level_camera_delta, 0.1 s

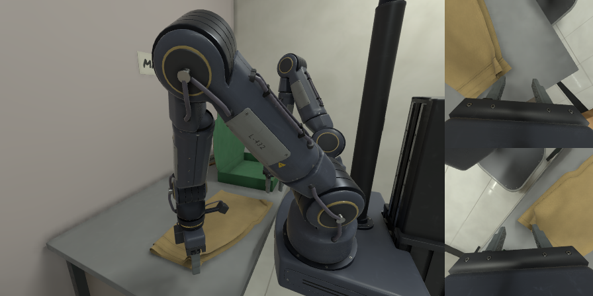R 231 443 865, -6 100 -2, -95 -6 -31, 57. L -88 443 462, -2 100 7, 30 7 -95, 57. Base. Camera 520, -1 27 96, 100 2 0

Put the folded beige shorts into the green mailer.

R500500500 L500500499500500500500 B500500544
